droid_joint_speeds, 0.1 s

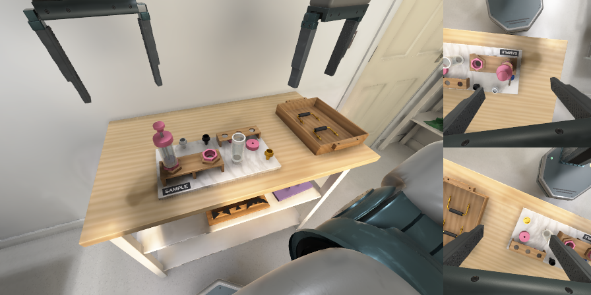R joints 7 121 17 113 -52 98 -151, 380 -468 1214, 0 0 -100, 0 100 0, 128. L joints 125 9 -91 84 -56 98 -102, 521 -49 1230, 0 0 -100, 0 100 0, 128. Torso joints 664. Base. Camera 124 -45 1392, 61 -37 -70, -52 -86 0

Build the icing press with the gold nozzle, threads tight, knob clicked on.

[0.01, -0.01, -0.01, 0.00, 0.01, 0.01, 0.00, 0.00, 0.00, -0.01, 0.00, -0.01, 0.01, 0.01, 0.00, 0.00, 0.000, 0.000, 0.000, 0.00]
